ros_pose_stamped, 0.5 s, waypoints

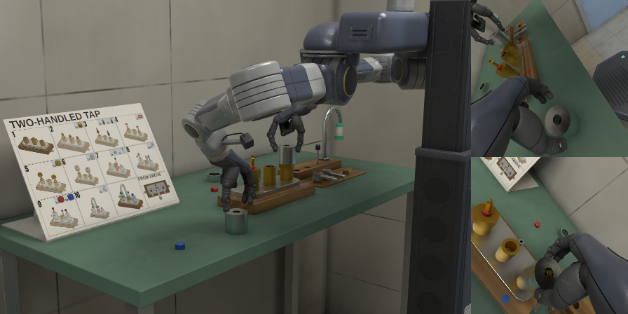R 400 -75 140, 0 -2 -100, 93 36 -1, 47, tips 15 15 124, 24 78 125, 6 77 125, -10 42 56, -22 42 51. L 285 270 73, 0 0 -100, -10 99 0, 68, tips 15 -5 124, 24 -88 125, 6 -88 125, -10 -40 66, -21 -39 59. Base. Camera -678 1372 487, 65 -74 -20, -75 -66 0
right_pose: {position: {x: 0.4001, y: -0.0747, z: 0.1401}, orientation: {x: 0.567, y: 0.824, z: -0.008, w: 0.006}}
right_gripper: {position: 0.0473}
right_thumb: {thumb_x: 0.0151, thumb_y: 0.0150, thumb_z: 0.1244}
right_index: {index_x: 0.0244, index_y: 0.0776, index_z: 0.1253}
right_middle: {middle_x: 0.0060, middle_y: 0.0771, middle_z: 0.1255}
right_ring: {ring_x: -0.0099, ring_y: 0.0422, ring_z: 0.0559}
right_little: {little_x: -0.0219, little_y: 0.0420, little_z: 0.0505}
left_pose: {position: {x: 0.2849, y: 0.2700, z: 0.0729}, orientation: {x: -0.052, y: 0.999, z: -0.001, w: 0.001}}
left_gripper: {position: 0.0683}
left_thumb: {thumb_x: 0.0148, thumb_y: -0.0048, thumb_z: 0.1244}
left_index: {index_x: 0.0236, index_y: -0.0881, index_z: 0.1255}
left_middle: {middle_x: 0.0063, middle_y: -0.0881, middle_z: 0.1253}
left_ring: {ring_x: -0.0101, ring_y: -0.0404, ring_z: 0.0661}
left_little: {little_x: -0.0213, little_y: -0.0387, little_z: 0.0593}
base: {forward: 0.0000, left: 0.0000, turn_left: 0.000}

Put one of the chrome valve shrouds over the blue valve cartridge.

right_pose: {position: {x: 0.4002, y: -0.0750, z: 0.1088}, orientation: {x: 0.567, y: 0.824, z: -0.007, w: 0.006}}
right_gripper: {position: 0.0326}
right_thumb: {thumb_x: 0.0165, thumb_y: 0.0366, thumb_z: 0.1207}
right_index: {index_x: 0.0228, index_y: 0.0664, index_z: 0.1242}
right_middle: {middle_x: 0.0059, middle_y: 0.0658, middle_z: 0.1230}
right_ring: {ring_x: -0.0100, ring_y: 0.0424, ring_z: 0.0558}
right_little: {little_x: -0.0214, little_y: 0.0416, little_z: 0.0506}
left_pose: {position: {x: 0.2847, y: 0.2703, z: 0.0733}, orientation: {x: -0.052, y: 0.999, z: -0.001, w: 0.001}}
left_thumb: {thumb_x: 0.0148, thumb_y: -0.0049, thumb_z: 0.1244}
left_index: {index_x: 0.0233, index_y: -0.0883, index_z: 0.1254}
left_middle: {middle_x: 0.0063, middle_y: -0.0883, middle_z: 0.1253}
left_ring: {ring_x: -0.0102, ring_y: -0.0406, ring_z: 0.0661}
left_little: {little_x: -0.0210, little_y: -0.0387, little_z: 0.0593}
base: {forward: 0.0001, left: -0.0004, turn_left: 0.000}
